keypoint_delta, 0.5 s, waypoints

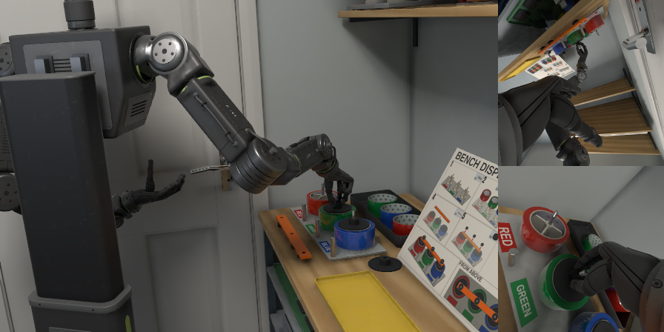R 208 525 1465, 0 100 0, 73 0 69, 17, tips 12 24 104, 20 54 105, 5 55 105, -9 36 47, -18 35 42. L -256 402 1472, 46 -88 16, -88 -41 25, 81, tips 13 10 103, 18 -89 104, 3 -90 105, -11 -90 102, -24 -88 86. Base. Camera 607, -2 27 96, 100 7 0

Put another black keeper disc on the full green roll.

R500498500497500496504500502t500499500i500502500m500502500r500499500l500500500 L500500500t500500500 B500500500
